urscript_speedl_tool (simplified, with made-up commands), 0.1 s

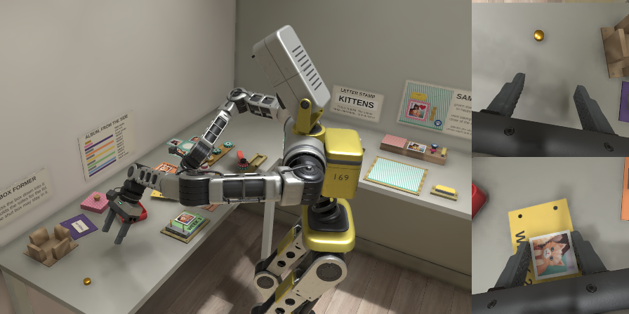R -231 971 1422, -57 82 10, 17 0 99, 54. L -362 904 1052, -41 83 -39, -69 0 73, 66. Base. Camera 1007, 1 50 86, 100 -3 0

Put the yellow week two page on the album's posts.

right: speedl(in_tool([0.091, -0.023, -0.157, 0.13, 0.00, -0.17]), a=5)
right: rq_move(135)
left: speedl(in_tool([0.000, 0.000, 0.000, 0.00, 0.00, 0.00]), a=5)
left: rq_move(102)
set_base([0.000, 0.000, 0.00])
